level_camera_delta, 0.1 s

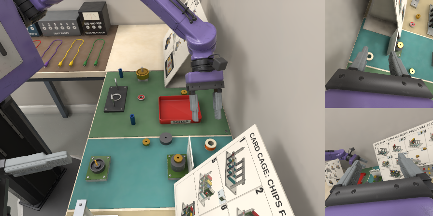R -133 271 103, 95 8 29, 26 26 -93, 94. L 116 438 391, 7 75 -66, -99 -1 -12, 54. Base. Camera 1380, -1 72 69, 100 2 0

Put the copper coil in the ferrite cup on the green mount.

R500500500 L509523498501478500500 B500500500
